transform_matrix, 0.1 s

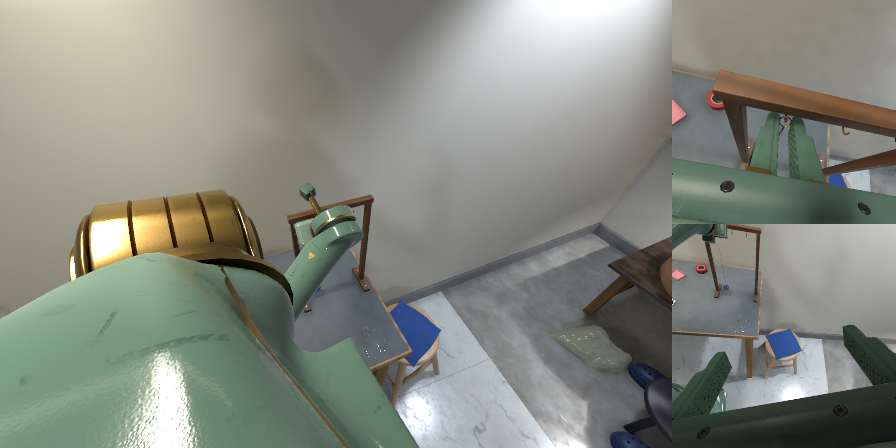R 383 -74 542, 23 81 -55, 93 -3 36, 110. L 263 542 313, 11 77 -63, 99 -14 1, 11. Camera 60 72 788, 37 64 -68, 87 -50 0
right matrix: -0.274 0.933 0.234 0.383 0.593 -0.028 0.805 -0.074 0.758 0.359 -0.545 0.542; gripper: 0.110
left matrix: 0.081 0.990 0.114 0.263 0.623 -0.139 0.769 0.542 0.778 0.008 -0.628 0.313; gripper: 0.011

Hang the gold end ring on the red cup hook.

right matrix: -0.274 0.933 0.234 0.383 0.592 -0.028 0.805 -0.074 0.758 0.359 -0.545 0.542
left matrix: 0.081 0.990 0.114 0.263 0.623 -0.139 0.770 0.542 0.778 0.008 -0.628 0.313; gripper: 0.026
